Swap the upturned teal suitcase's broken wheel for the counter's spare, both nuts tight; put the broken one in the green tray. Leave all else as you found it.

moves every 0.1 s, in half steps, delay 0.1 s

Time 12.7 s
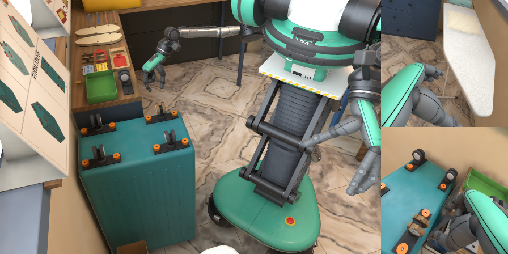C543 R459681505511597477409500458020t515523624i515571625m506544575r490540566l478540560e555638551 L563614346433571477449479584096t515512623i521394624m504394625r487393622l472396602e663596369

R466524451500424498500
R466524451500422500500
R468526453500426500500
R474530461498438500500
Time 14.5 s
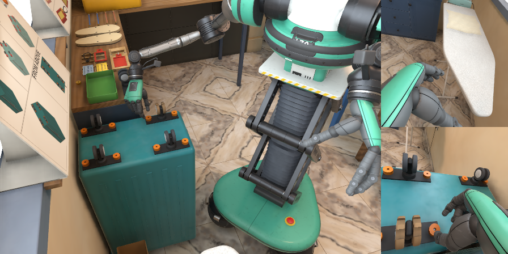C543 R449700489525597494475500403020t515523624i515571625m506544575r490540566l478540560e516637545 L563614346434571477449479583096t515512623i521394624m504394625r487393622l472396602e663596369

R506506506
R502508502
R500510500
R500510500
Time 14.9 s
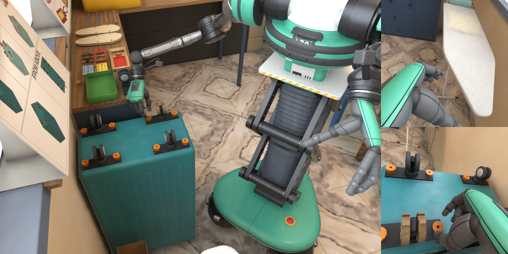C543 R450701491525597494475500403020t515523624i515571625m506544575r490540566l478540560e517637545 L563614346433571477449479583096t515512623i521394624m504394625r487393622l472396602e663596369

R500510500
R500510500
R500510500
R500510500
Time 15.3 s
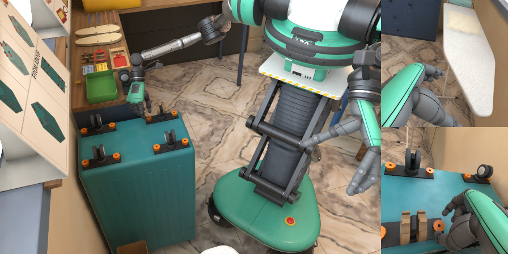C543 R450703491525597494475500403020t515523624i515571625m506544575r490540566l478540560e517637544 L563614346434571477449479583096t515512623i521394624m504394625r487393622l472396602e663596369

R500510500
R500510500
R502510500
R500510500
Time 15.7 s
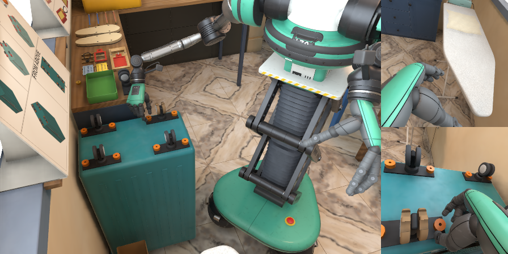C543 R450705491525597494475500403020t515523624i515571625m506544575r490540566l478540560e516638544 L563614346434571477449479583096t515512623i521394624m504394625r487393622l472396602e663596369

R500508500
R500506500
R500506500
R500506500
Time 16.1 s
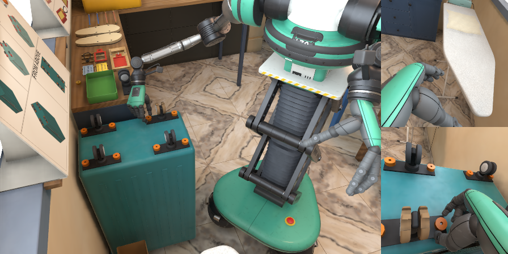C543 R450707491525597494475500403020t515523624i515571625m506544575r490540566l478540560e516638543 L563614346434571477449479583096t515512623i521394624m504394625r487393622l472396602e663596369

R500504500
R500504502
R500504502
R500500500
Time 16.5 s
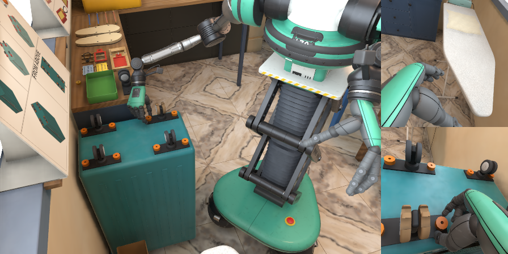C543 R450708491525597493475500403020t515523624i515571625m506544575r490540566l478540560e516639542 L563614346433571477449479583096t515512623i521394624m504394625r487393622l472396602e663596369

Rt501508499i501493499m500500499r500500499l501500499
Rt502517496i502484496m500500497r500500497l501500498
Rt502518496i502483496l501500497
Rt501516496i501488497m500500497r500500497
Rt501514497i501488497m500500497r500500497l500500498
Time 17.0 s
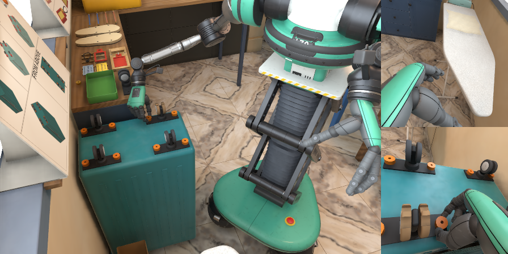C543 R450708491525597494475500403009t516529623i516563624m506544572r490540564l479540557e516639543 L563614346434571477449479584096t515512623i521394624m504394625r487393622l472396602e663596369

Rt501515496m500500497r500500497l500500498
R500498498t501507499i501496499m500500497r500500497l500500498
R500496498t500498501i499504501m500500497r500500497l500501498
R500494500t500498501i499505501r500501498
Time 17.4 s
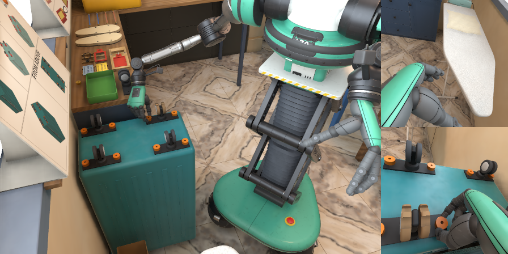C543 R450708491525597494475500403010t515528624i516563624m506544568r490540560l479540555e516639543 L563614346433571477449479584096t515512623i521394624m504394625r487393622l472396602e663596369

Rm500500501r500501501l500500501
Rt501502500i500500501m500500503r500501503l500499502
Rt500496500i500504501r500500504
Rt500495500i500503500m500500502r500500502l500500502
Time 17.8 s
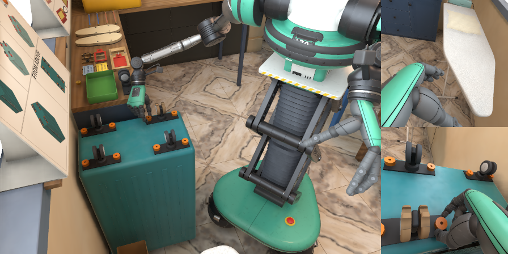C543 R450707491525597494475500403014t515527625i515568626m506544569r490541561l478540555e516639543 L563614346434571477449479583096t515512623i521394624m504394625r487393622l472396602e663596369

Rm500500502r500500502l500500502
Rt500498500m500500502r500500502
Rm500500502l500500502
R500504500m500500502r500500502
R502508500m500500502
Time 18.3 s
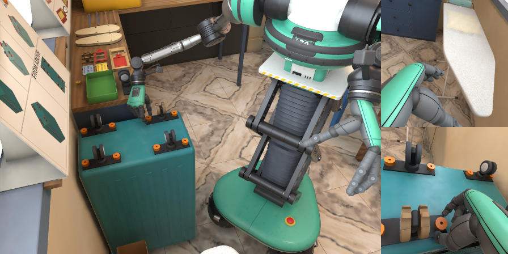C543 R450707491525597494475500403020t515522624i515571625m507544571r490541564l478540558e516639543 L563614346434571477449479583096t515512623i521394624m504394625r487393622l472396602e663596369

R502512500m500500502l501499501
R500500500
hold
hold
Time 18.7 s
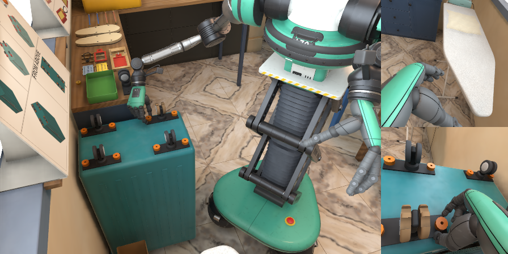C543 R450708490525597493475500403020t515522625i515571625m507543574r491541565l479539559e516639542 L563614346433571477449479583096t515512623i521394624m504394625r487393622l472396602e663596369

hold
hold
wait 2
R502496502i499501500
R502494502
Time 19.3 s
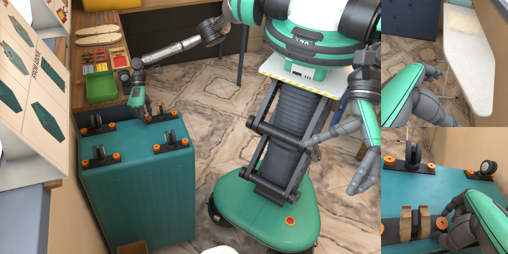C543 R450708491525597493475500403020t515522625i515571625m507543574r491541566l479539559e516639542 L563614346434571477449479583096t515512623i521394624m504394625r487393622l472396602e663596369

R500494500
hold
Ri500499500
hold
hold
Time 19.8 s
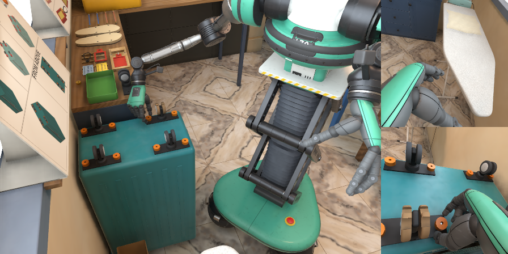C543 R450707491525597494475500403020t515522625i515571625m507543574r491541566l479539559e516639543 L563614346434571477449479583096t515512623i521394624m504394625r487393622l472396602e663596369

R500500500500498500500t501504499i501497499
R500500500500496500500t501514497i502488497m500500498r500500498l500501498
Rt500505500i500496500m500500501r500500501l500500501
Rl500500501
R500498500t500504499i500498500m500500501r499500501l500500501
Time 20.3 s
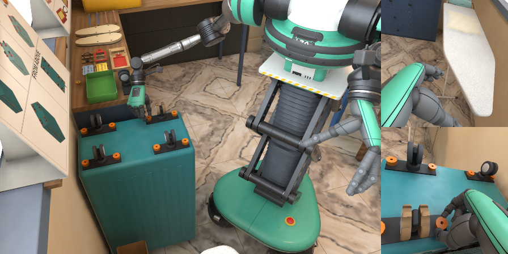C543 R450707491525597494477500403012t515527624i515566625m507543574r491540566l479539560e516638543 L563614346434571477449479584096t515512623i521394624m504394625r487393622l472396602e663596369

Rt502520493i503481494m500500497r499500497l500500498
Rt504534486i506469486l501500497
Rt504534484i505468484m500500497r500500497
Rt504536484i506467484m500500497r500500497l501501497
Rt505536483m500500497
